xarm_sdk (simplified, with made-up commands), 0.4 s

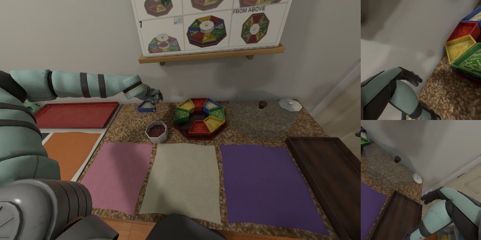R 479 -270 975, 0 0 -100, 100 0 0, 81, tips 13 -10 103, 18 89 104, 3 89 105. L 551 375 878, 5 6 -100, -99 -16 -6, 72, tips 13 3 105, 18 -81 106, 4 -82 105. Base. Head 26 36. Camera 199 38 1264, 57 35 -74, 42 -90 -11
right.set_servo_cartesian([479.4, -269.7, 975.2, -179.9, 0.0, 90.0])
right.set_gripper_position(850)
right.move_thumb(12.6, -10.2, 103.3)
right.move_index(17.8, 89.0, 104.3)
right.move_middle(3.4, 89.5, 105.3)
left.set_servo_cartesian([551.1, 375.2, 878.3, -176.6, 3.0, -80.8])
left.set_gripper_position(760)
left.move_thumb(12.6, 2.9, 104.8)
left.move_index(17.7, -81.5, 105.8)
left.move_middle(3.6, -82.0, 105.2)
base.move(0.0, 0.0, 0.0)
head.move(25.8, 35.6)

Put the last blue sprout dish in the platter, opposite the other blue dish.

right.set_servo_cartesian([479.6, -269.8, 975.1, -179.9, 0.0, 90.0])
left.set_servo_cartesian([554.8, 447.3, 873.3, -176.8, 0.8, -72.0])
left.set_gripper_position(766)
left.move_thumb(12.7, 3.9, 104.6)
left.move_index(17.7, -81.6, 105.8)
left.move_middle(3.6, -82.4, 105.4)
